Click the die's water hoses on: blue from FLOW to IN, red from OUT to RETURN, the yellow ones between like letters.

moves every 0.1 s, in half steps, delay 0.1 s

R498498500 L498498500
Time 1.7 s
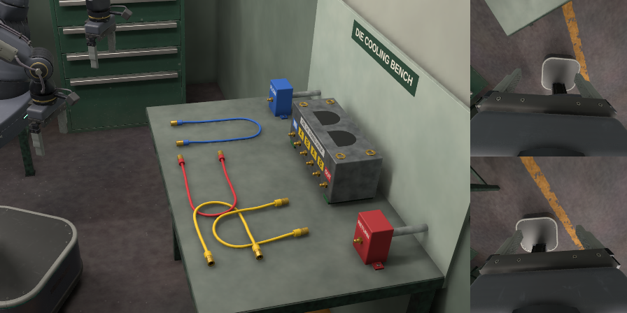C534 R382715585500600500474500403110e322608570 L403691669500600500474500403110e345604714

R498492500 L498492500
R498480502e500482500 L498480500e500482500
R498464502e502464500 L498464502e500464500
R500454500e502456500 L498454502e500456500
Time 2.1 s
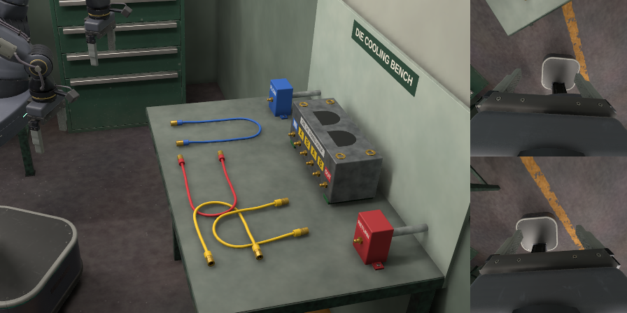C534 R382710585500600500474500403110e321604570 L403686669500600500474500403110e345600714

R500456500e502458500 L498456500e502458498
R498466502e506462499 L498466500e504460499
R498482502e506478499 L498482500e504476499
hold
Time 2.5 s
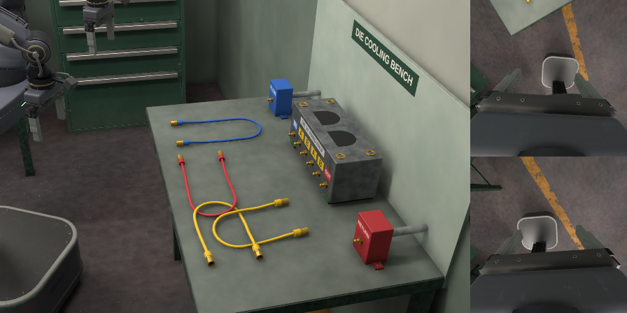C534 R382703585500600500474500403110e322596570 L403679669500600500474500403110e345592714

hold
hold
hold
R498498500
B502499501
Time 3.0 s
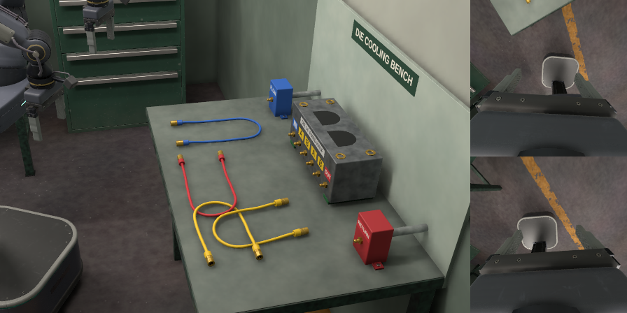C534 R382703585500600500474500403110e322597570 L403679669500600500474500403110e345592714

B507495505
B514491510
B521487514
B528483517
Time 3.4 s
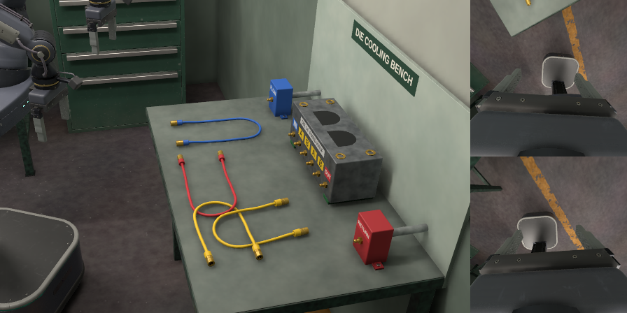C534 R388703582500600500476500403110e328597566 L407679667500600500476500403110e348592711

B534479521
B540476525
B545473529
B549471532
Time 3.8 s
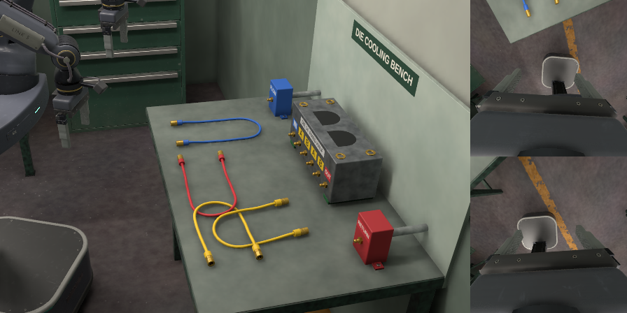C534 R407703575500600500484500401110e349597555 L419679661500600500484500401110e358592700

B552469534
B554467535
L498498502 B557465537
B560465538
